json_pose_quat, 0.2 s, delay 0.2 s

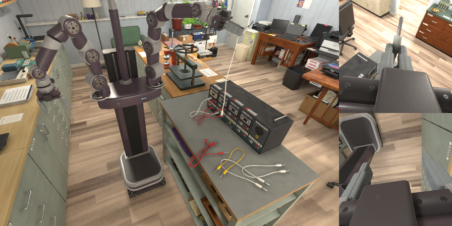R 150 -435 299, 0 0 -100, 0 -100 0, 94. L 505 445 701, 83 47 -29, 49 -87 0, 12. Base. Camera 1132 -148 889, -73 30 -62, 39 92 0
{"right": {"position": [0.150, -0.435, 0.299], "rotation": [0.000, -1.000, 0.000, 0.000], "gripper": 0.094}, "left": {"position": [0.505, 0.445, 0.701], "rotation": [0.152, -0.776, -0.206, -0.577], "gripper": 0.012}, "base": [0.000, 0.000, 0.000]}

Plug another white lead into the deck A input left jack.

{"right": {"position": [0.149, -0.435, 0.299]}, "left": {"position": [0.506, 0.446, 0.699], "gripper": 0.000}}
